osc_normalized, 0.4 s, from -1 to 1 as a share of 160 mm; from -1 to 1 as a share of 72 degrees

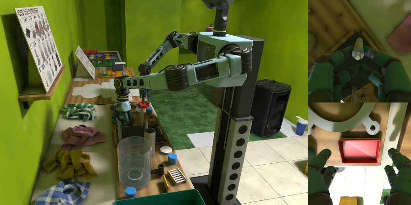R 350 -414 845, 0 1 -100, -1 -100 -1, 101, tips 19 -59 131, 19 59 131, -19 59 131, -19 -59 131. L 555 36 903, 7 9 -99, 76 -65 -1, 10, tips 19 11 129, 19 -15 131, -19 -4 127, -19 5 127. Base. Camera 640 1082 1484, -21 -89 -40, -97 23 2

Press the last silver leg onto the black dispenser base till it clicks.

[-0.003, 0.000, 0.001, 0.000, 0.000, 0.000, -0.81, 0.000, 0.000, 0.000, 0.000, 0.000, 0.000, 0.000, 0.000, 0.000, 0.000, 0.000, 0.000, -0.005, -0.001, -0.060, 0.000, 0.000, 0.000, 0.99, 0.000, 0.000, 0.000, 0.000, 0.000, 0.000, 0.000, 0.000, 0.000, 0.000, 0.000, 0.000, 0.000, 0.000, 0.000]
